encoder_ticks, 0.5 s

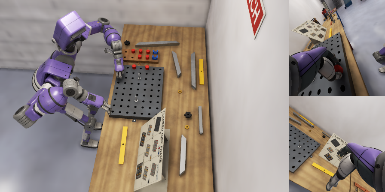R joints 92 108 -27 125 -76 82 -155, 346 -381 367, 0 0 -100, 100 0 0, 96, tips 15 -12 123, 21 106 124, 4 106 125, -13 107 122. L joints 63 59 -51 135 72 -63 -12, 350 98 68, 0 -1 -100, -26 97 -1, 21, tips 15 -28 124, 24 -64 125, 6 -65 125, -10 -43 56. Torso joints 403. Base. Camera 683 -1081 1529, -7 56 -82, 100 9 -2
3094,3282,1745,3465,1187,2979,286,96,15,-12,123,21,106,124,4,106,125,-13,107,122,2770,2723,1466,3581,2864,1336,1910,21,15,-28,124,24,-64,125,6,-65,125,-10,-43,56,403,0,0,2048

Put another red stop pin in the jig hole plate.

3094,3281,1745,3465,1187,2979,286,96,15,-12,123,21,106,124,4,106,125,-13,107,122,2757,2721,1459,3572,2850,1348,1901,7,15,-38,122,23,-59,124,6,-60,124,-10,-43,56,403,0,0,2048
